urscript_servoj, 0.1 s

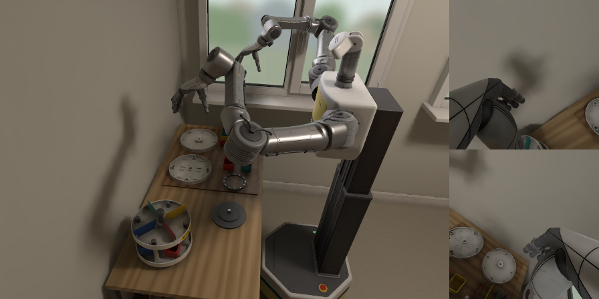R joints 74 119 -59 122 -79 60 -152, 446 -406 525, 0 2 -100, 100 0 0, 104, tips 9 -10 133, 25 112 135, 7 113 135, -11 113 131. L joints 86 56 -54 118 70 -98 77, 635 128 558, 0 0 -100, -100 0 0, 104, tips 9 10 133, 25 -112 135, 6 -113 135, -11 -113 131. Torso joints 806. Base. Camera 394 1145 1129, 9 -80 -59, -99 -12 2
servoj([1.2874, 2.0751, -1.0344, 2.1217, -1.3779, 1.0518, -2.6520]) # right
rq_move(0) # right
set_thumb([0.009, -0.010, 0.133]) # right
set_index([0.025, 0.112, 0.135]) # right
set_middle([0.007, 0.113, 0.135]) # right
set_ring([-0.011, 0.113, 0.131]) # right
servoj([1.5050, 0.9737, -0.9356, 2.0656, 1.2193, -1.7021, 1.3364]) # left
rq_move(0) # left
set_thumb([0.009, 0.010, 0.133]) # left
set_index([0.025, -0.112, 0.135]) # left
set_middle([0.006, -0.113, 0.135]) # left
set_ring([-0.011, -0.113, 0.131]) # left
set_torso([0.806])
set_base([0.000, 0.000, 0.0000])

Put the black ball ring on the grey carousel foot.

servoj([1.2773, 2.0512, -1.0395, 2.1171, -1.3488, 1.0346, -2.5741]) # right
servoj([1.5054, 0.9732, -0.9358, 2.0639, 1.2195, -1.7019, 1.3356]) # left
set_base([0.000, 0.000, 0.0001])
